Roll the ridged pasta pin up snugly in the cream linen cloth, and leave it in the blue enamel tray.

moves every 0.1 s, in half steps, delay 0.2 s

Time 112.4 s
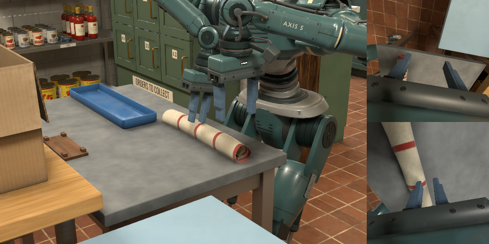C521 R505617562479597487419476447023e468522610 L526591502499600500416500446069e598556504

hold
R503510501
R506520501
R516518509
R525512517
R533514521e524494486
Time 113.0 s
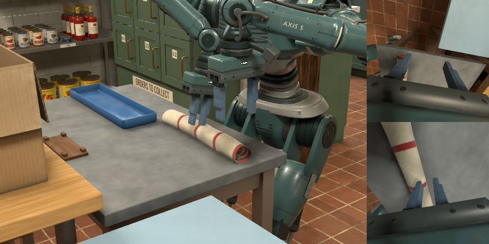C521 R507619563479597487419475447023e469523609 L526591502499600500416500446069e598556504

R533514521e526496485
R532514522
R532514522
R530512521
R529506519500500500540
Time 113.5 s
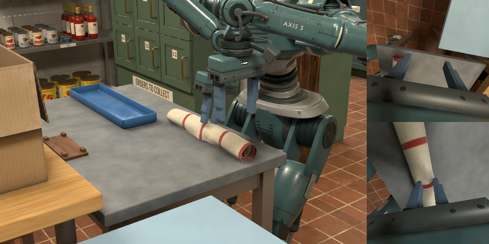C521 R516620568479597487419475447023e474522606 L526591502499600500416500446069e598556504

R520492513500500500540
R509482506502500496540
R497478499509500484540
R492484496515500476500
R490490492518500473500
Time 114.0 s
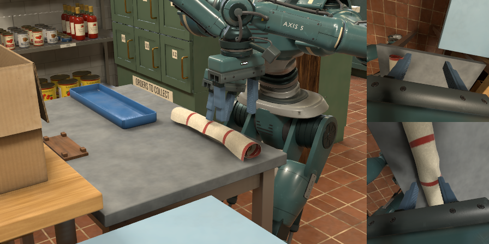C521 R520618571484598489418480447053e473522606 L526591502499600500416500446069e598556504

R491492494516500477500
R495494496509500484500
hold
hold
hold
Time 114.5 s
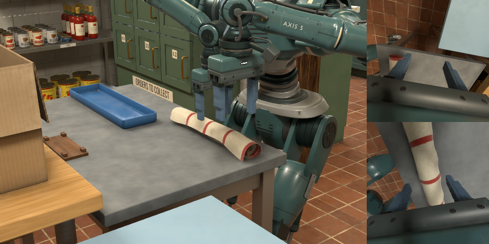C521 R518616570500600500416500445075e464528611 L525591502499600500416500446069e598556504

hold
R497514499
R496528498
R496542498
R496550498500500500460
R497548499501500502460
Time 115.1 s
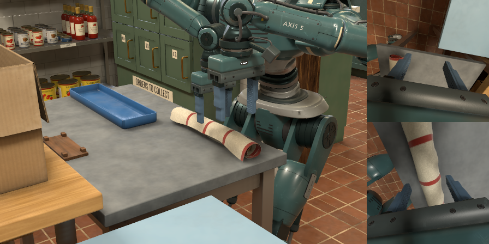C521 R517620570500600500416500445075e464530609 L526591502500600500416500446069e598556504

R499536498500500500460
R500520500500500500460
R500506500500500500460
R500500500500500500490
R500500500500500500490
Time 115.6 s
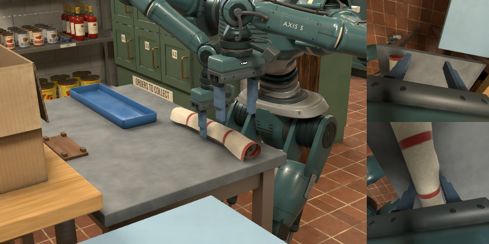C521 R517629570500600500416500445047e464535607 L526591502500600500416500446069e598556504

R500500500500500500490
R500500500500500500490
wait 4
R500490500
R498478501
R493460504e495468518
R486442512e488460529
